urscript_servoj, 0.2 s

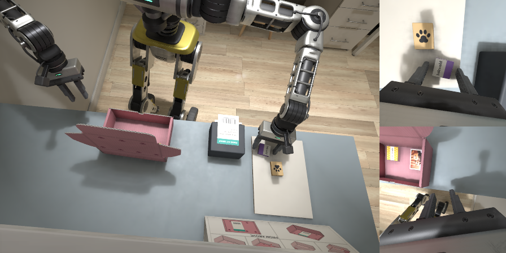R joints 109 50 -110 123 91 -63 41, 404 -132 955, 20 23 -95, 52 -85 -9, 33. L joints 104 103 -119 101 83 -61 2, 333 537 842, 24 1 -97, 4 -100 0, 66. Torso joints 388. Base. Camera 657 304 1586, -39 -7 -92, -30 95 5
servoj([1.9101, 0.8732, -1.9152, 2.1417, 1.5913, -1.1052, 0.7185]) # right
rq_move(177) # right
servoj([1.8150, 1.7926, -2.0847, 1.7666, 1.4522, -1.0708, 0.0432]) # left
rq_move(101) # left
set_torso([0.388])
set_base([0.000, 0.000, 0.0000])

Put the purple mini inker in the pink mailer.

servoj([1.9100, 0.8723, -1.9150, 2.1410, 1.5918, -1.1055, 0.7186]) # right
servoj([1.8137, 1.7925, -2.0870, 1.7658, 1.4528, -1.0666, 0.0417]) # left
rq_move(162) # left
set_base([0.000, 0.000, -0.0001])
